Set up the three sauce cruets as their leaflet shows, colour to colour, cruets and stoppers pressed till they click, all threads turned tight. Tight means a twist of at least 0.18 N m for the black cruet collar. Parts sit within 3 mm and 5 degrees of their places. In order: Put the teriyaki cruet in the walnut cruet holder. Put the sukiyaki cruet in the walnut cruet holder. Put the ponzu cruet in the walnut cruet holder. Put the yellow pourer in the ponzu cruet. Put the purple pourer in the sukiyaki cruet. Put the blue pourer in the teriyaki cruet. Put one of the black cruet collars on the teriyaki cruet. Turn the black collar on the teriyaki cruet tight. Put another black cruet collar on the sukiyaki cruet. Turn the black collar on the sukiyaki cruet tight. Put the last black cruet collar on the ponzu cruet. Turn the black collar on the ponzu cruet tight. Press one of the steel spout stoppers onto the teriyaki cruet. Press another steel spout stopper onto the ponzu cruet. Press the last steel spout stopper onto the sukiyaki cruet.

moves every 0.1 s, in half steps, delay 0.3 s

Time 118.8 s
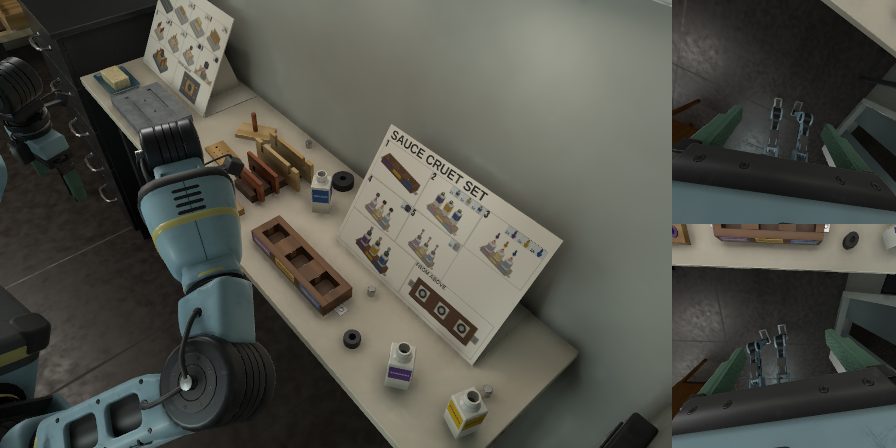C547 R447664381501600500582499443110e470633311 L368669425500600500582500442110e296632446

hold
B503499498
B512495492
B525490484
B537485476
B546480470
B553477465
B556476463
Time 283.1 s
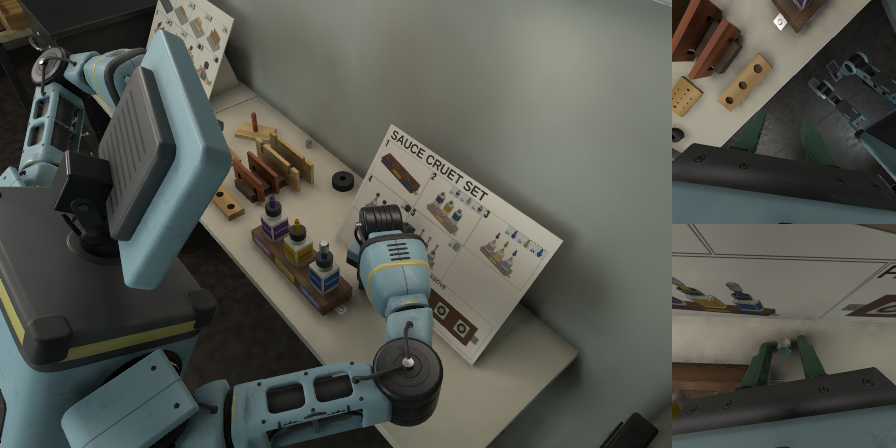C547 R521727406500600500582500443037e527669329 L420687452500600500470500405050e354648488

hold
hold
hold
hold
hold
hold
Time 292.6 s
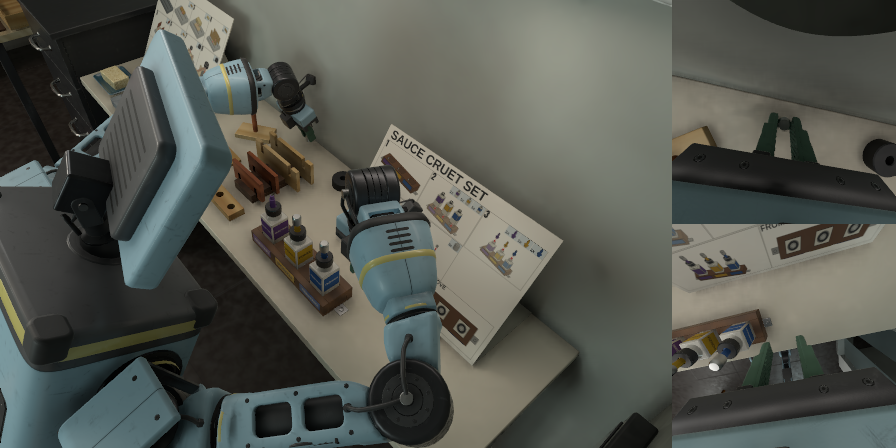C547 R514688388500600500564500423034e525651313 L482716531527594522564500423018e398666485

L485456402
L483466398
L483468396
L485466395e482470496
L485466395e487466492
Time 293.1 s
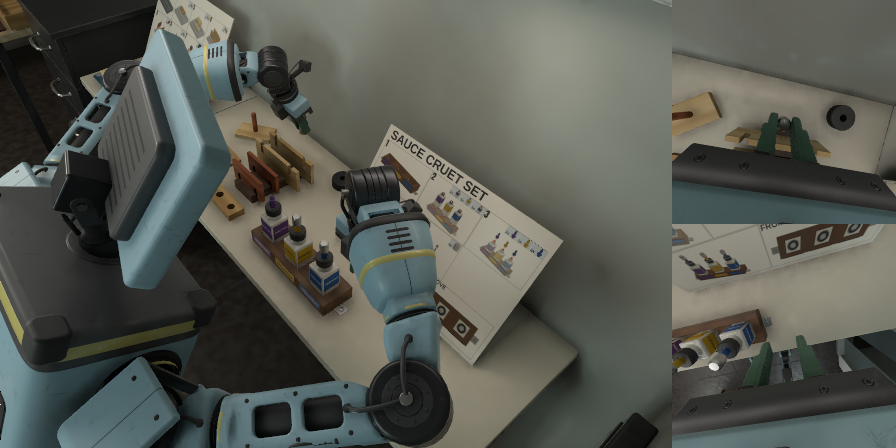C547 R514688387500600500564500423034e525651313 L479698512527593523564500423018e389654487

L485468395e490468491
R500500500 L484466393
L487466395
L487466395
L484466393e514464480
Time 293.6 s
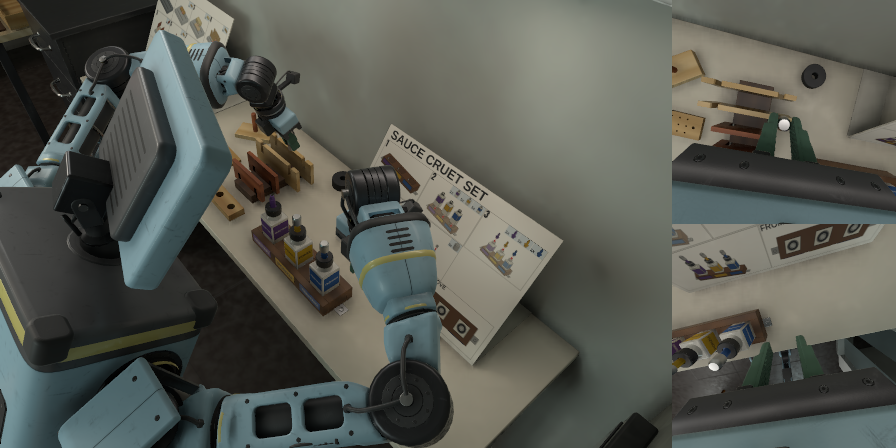C547 R514688387500600500564500423034e525652313 L474689484527593523564500423018e383645486

L485466395e517460475
L485468397e526474478
L487474401e534488482
L487484415
L492506448
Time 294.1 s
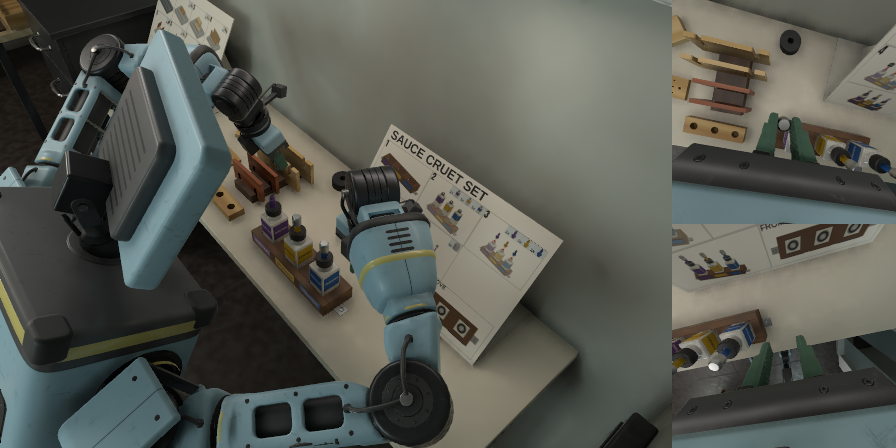C547 R514688387500600500564500423034e525652313 L469680456527594523564501423018e386636481

L497520480
L499520498
L501512502
hold
hold
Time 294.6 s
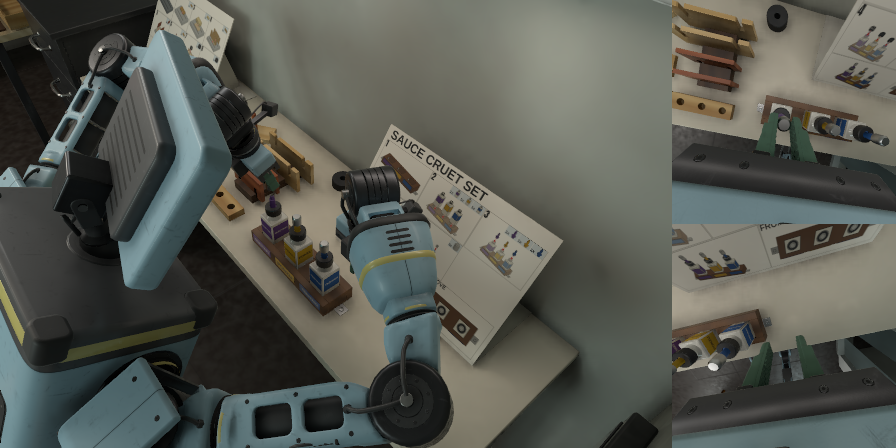C547 R514688387500600500564500423034e525652313 L467680440527594523564501423018e393634477

hold
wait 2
L500514500
L500526500
L500532500
L500530500
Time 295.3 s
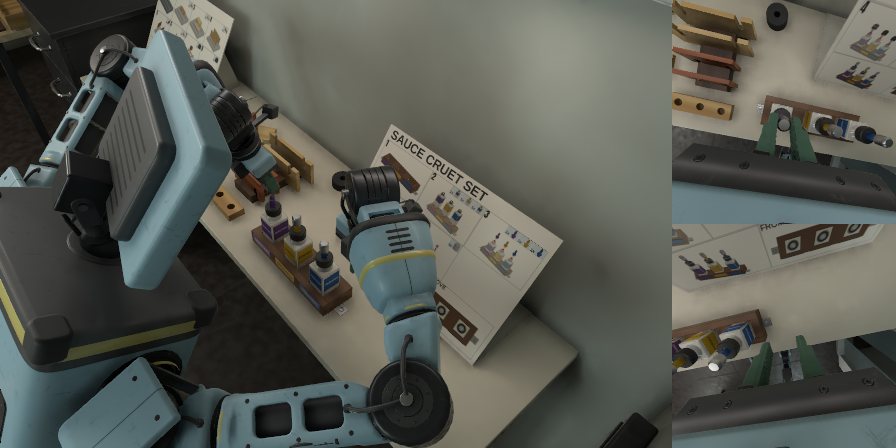C547 R514688387500600500564500423034e525652313 L467681441527594523564500423018e393635477

L500530500
L500526500
L499522498
L499520498
L500512500
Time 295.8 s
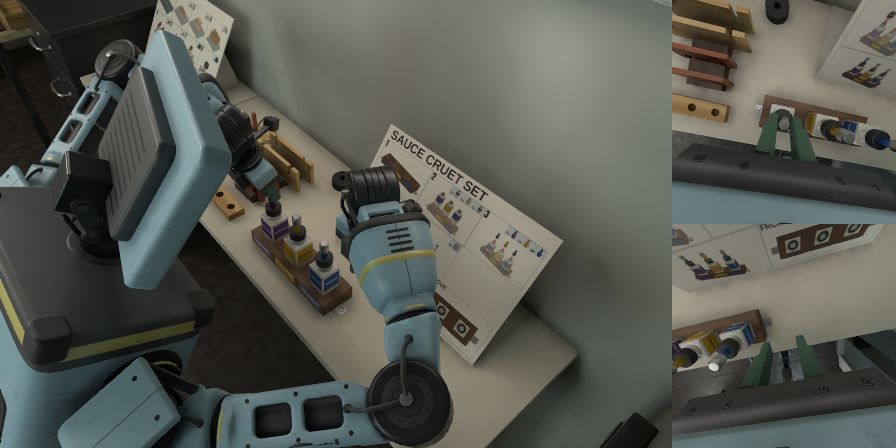C547 R514688387500600500564500423034e525652313 L467688441527593523564500423018e394638479

L500502500
L500498500e499492496
L500494500
hold
hold
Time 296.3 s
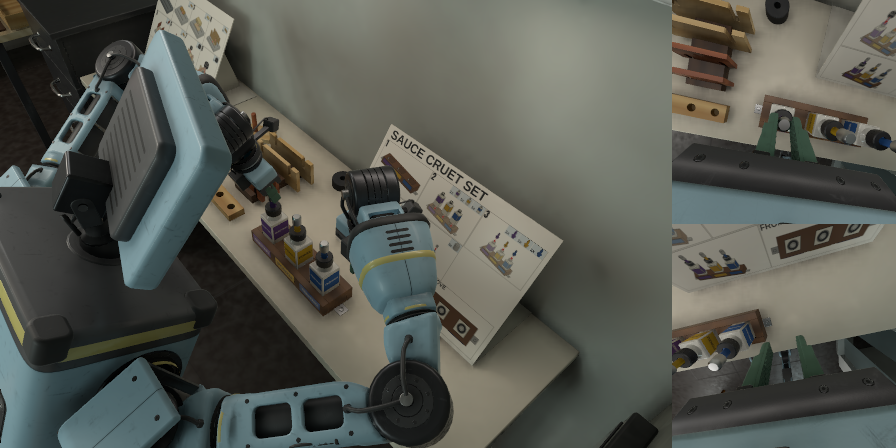C547 R514688387500600500564500423034e525652313 L467688441527594523564500423018e394639479

L500492500499500498515
hold
L499498498
hold
hold
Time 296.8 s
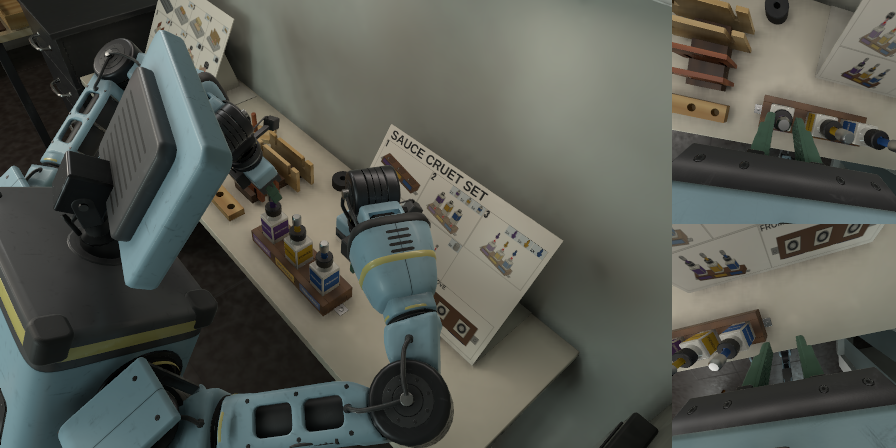C547 R514688387500600500564500423034e525652313 L467687441527594522564499423032e393638479

hold
L498476501
L492452501499500503540
L464444506493500509540
L434452512487500517540
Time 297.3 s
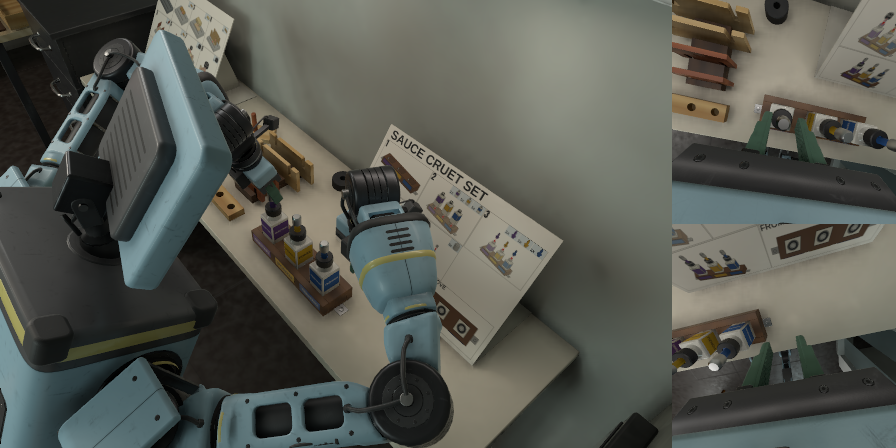C547 R514688387500600500564500423034e525652313 L467687441527594522564500423033e393637479

L411462518483500523532
L403472519479500524500
L407476518479500524500e436508518
L421482515482500521500e447506512
L444486509488500515500
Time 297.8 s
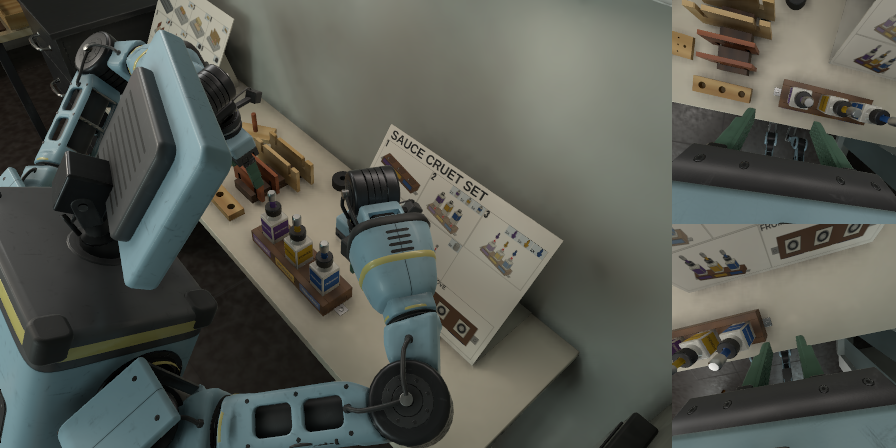C547 R514688387500600500564500423034e525652313 L452674444515598512564500423080e384635481

L466492506493500509500
L482496504
L492500503499500504500
hold
L500500500
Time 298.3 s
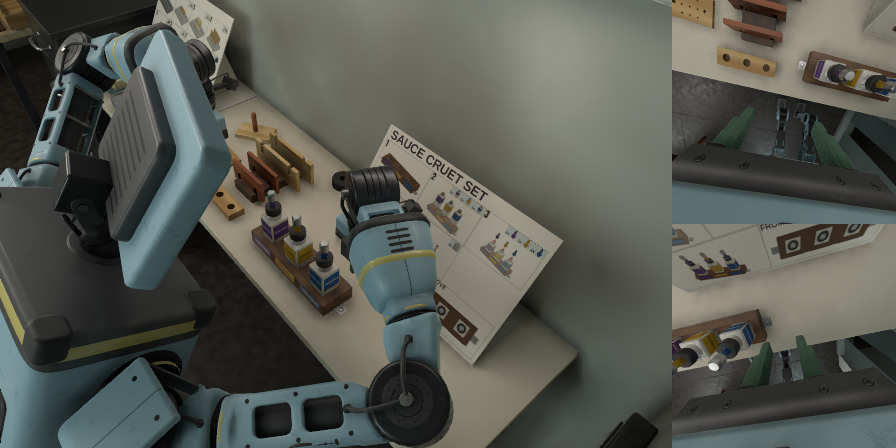C547 R514688387500600500564500423034e525652313 L436670447501600500564499423080e372637484

hold
hold
hold
hold
hold
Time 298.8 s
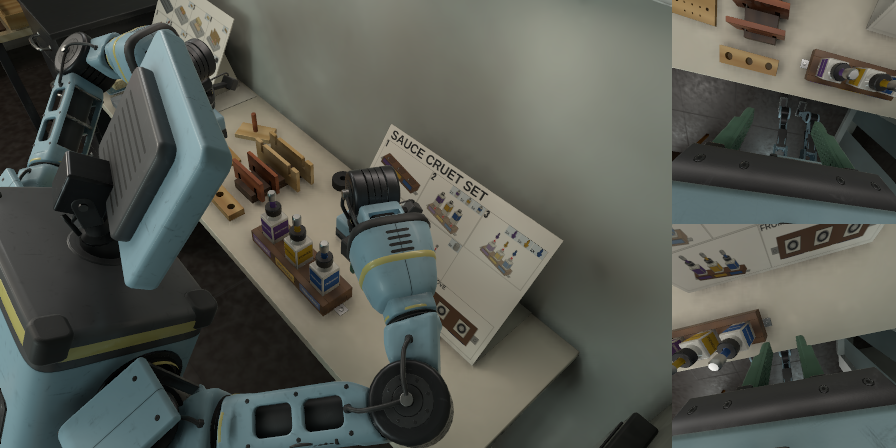C547 R514688387500600500564500423034e525652313 L435670447500600500564500423080e372637484

hold
hold
hold
hold
hold
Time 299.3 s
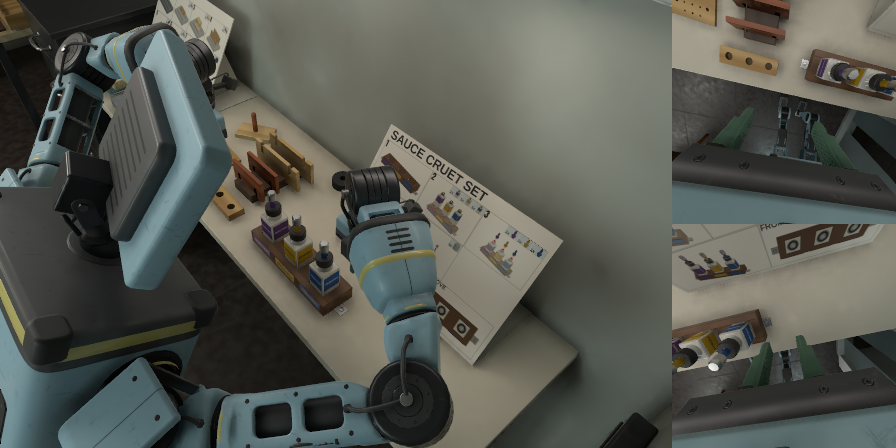C547 R514688387500600500564500423034e525652313 L436670447500600500564500423080e372637484

done
